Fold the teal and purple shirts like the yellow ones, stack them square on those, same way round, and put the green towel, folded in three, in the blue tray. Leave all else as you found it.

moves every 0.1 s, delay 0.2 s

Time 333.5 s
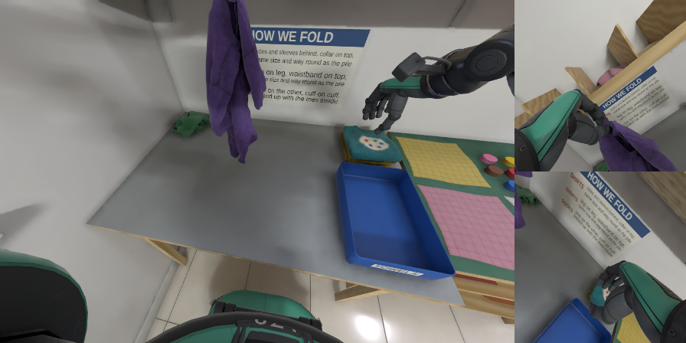C549 R570563340499600509494491599040t515519624i521574625m504574625r487575622l472576609e613557249 L486503354517585550473553420000t516466625i522452625m508452626r487453622l472451609e400480261 E509543

hold
hold
hold
hold
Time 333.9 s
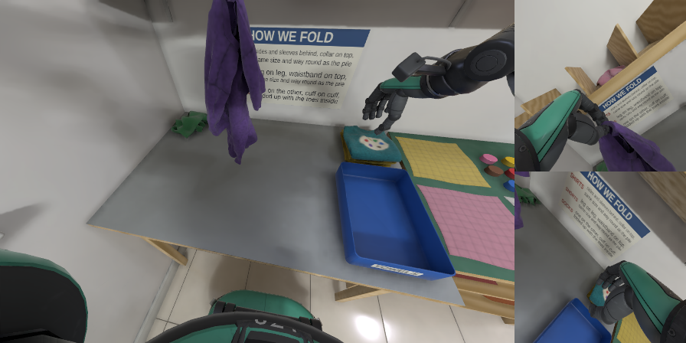C549 R570563340499600509494491599040t515519624i521574625m504574625r487575622l472576609e613557249 L486503354517585550473553420000t516466625i522452625m508452626r487453622l472451609e400480261 E509543

hold
hold
hold
hold
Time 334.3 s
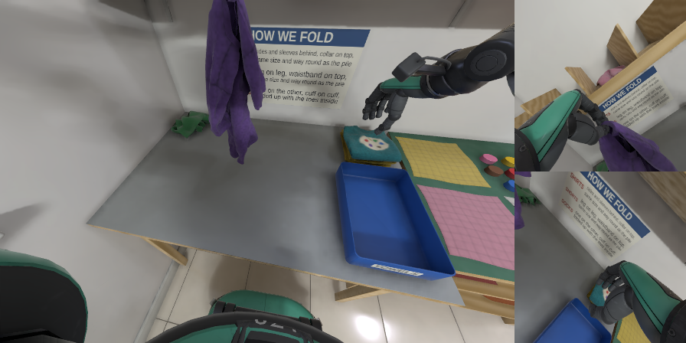C549 R570563340499600509494491599040t515519624i521574625m504574625r487575622l472576609e613557249 L486503354517585550473553420000t516466625i522452625m508452626r487453622l472451609e400480261 E509543

hold
hold
hold
hold
